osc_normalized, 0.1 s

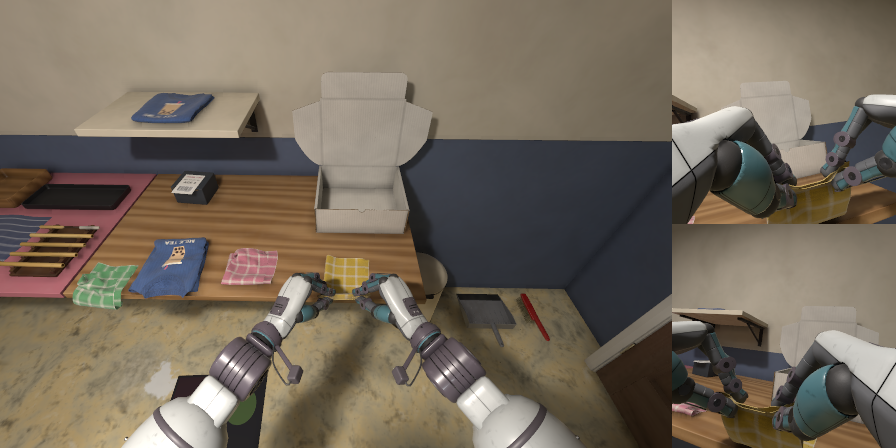R 579 -61 884, 52 59 -62, 76 3 65, 0, tips 20 47 154, 30 63 155, 5 62 155. L 581 22 884, 52 -58 -63, -75 4 -66, 0, tips 21 -44 155, 30 -62 154, 6 -61 153. Base. Head 0 43. Camera 165 0 1504, 73 0 -68, 0 -100 0

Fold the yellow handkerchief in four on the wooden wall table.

[0.034, -0.001, 0.014, -0.004, 0.085, -0.007, 1.00, 0.000, 0.000, 0.000, 0.000, 0.000, 0.000, 0.000, 0.000, 0.000, 0.033, 0.001, 0.013, 0.004, 0.084, 0.007, 1.00, 0.000, 0.000, 0.000, 0.000, 0.000, 0.000, 0.000, 0.000, 0.000, 0.000, 0.000, 0.000, 0.000, 0.000]
